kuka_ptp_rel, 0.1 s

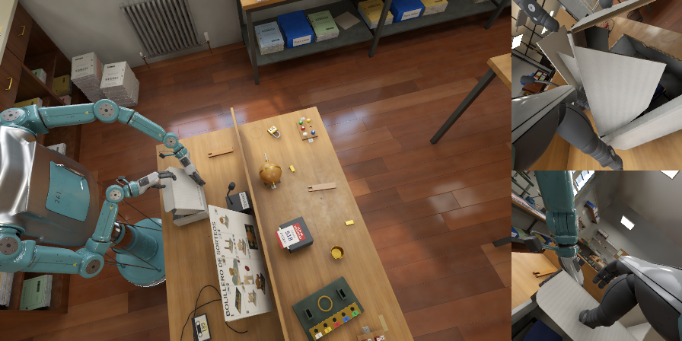R joints 16 7 -53 108 -32 -61 52, 455 25 198, 50 13 -86, 85 15 51, 56, tips 14 10 124, 22 81 125, 4 81 125. L joints 75 14 -127 48 -13 22 85, 562 87 72, 18 -2 -98, -29 95 -7, 96, tips 15 12 123, 21 -106 124, 4 -107 125. Torso joints 490. Base. Camera 815 -608 1311, 3 46 -89, 97 -24 -10

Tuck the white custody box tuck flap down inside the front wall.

R: PTP_REL {A1 1.10, A2 -0.49, A3 0.27, A4 -1.16, A5 3.60, A6 -1.74, A7 -2.23}
R: GRIP(54.5)
L: PTP_REL {A1 -0.01, A2 -0.05, A3 -0.05, A4 0.21, A5 0.00, A6 -0.26, A7 0.06}
